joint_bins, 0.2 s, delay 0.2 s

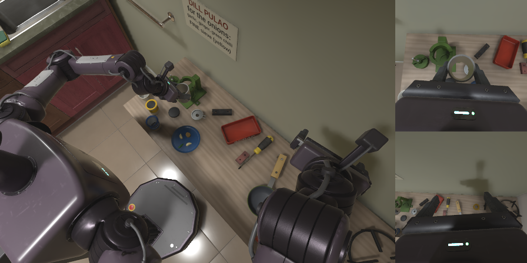R joints 36 109 -5 111 -70 11 -65, 487 -461 480, 71 -2 -71, -3 -100 0, 110. L joints 64 36 -69 110 -74 -46 -48, 540 60 182, 57 -15 -81, -25 -97 0, 57. Torso joints 827. Base. Camera 237 -373 952, 24 32 -92, 62 -78 -11

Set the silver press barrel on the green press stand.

127 128 129 128 128 128 128 255 128 135 130 120 140 135 109 109 128 128 128 128
